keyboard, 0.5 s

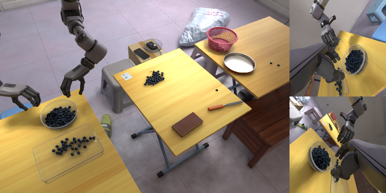R -494 774 624, 38 88 -28, 89 -27 37, 43, tips 15 18 124, 23 76 125, 5 76 125, -13 76 121, -34 77 110. L -321 773 697, -7 88 -47, 89 27 38, 43, tips 15 -18 124, 23 -76 126, 5 -76 126, -14 -77 121, -34 -77 110. Base. Camera 905, 1 75 66, 100 -1 0

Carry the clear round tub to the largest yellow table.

R> a34 r19 w9 z12 thumb 0 -2 0 index 0 1 0 middle 0 1 0 ring 0 1 0 little 0 2 0 L> d17 r19 w31 z12 thumb 0 2 0 index 0 -2 0 middle 0 -2 0 ring 0 -2 0 little 0 -3 0
